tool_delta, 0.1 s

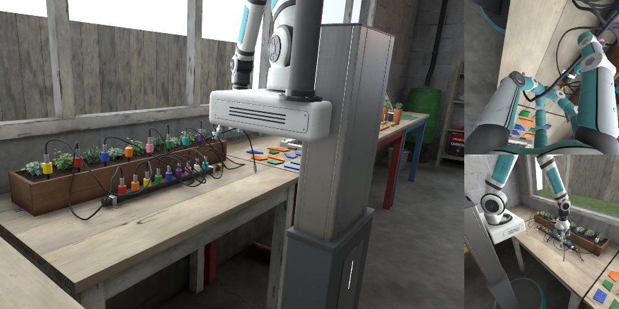R 34 253 1293, -1 100 -1, -35 0 94, 0, tips 0 -5 133, 89 -29 145, 6 5 134, -6 5 134, -89 -29 145. Base. Camera 455, 1 25 97, 100 -5 0

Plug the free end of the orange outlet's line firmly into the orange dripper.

R478512519499499492501t500505496i500500500m494495495r505496495l500500500 B500500500
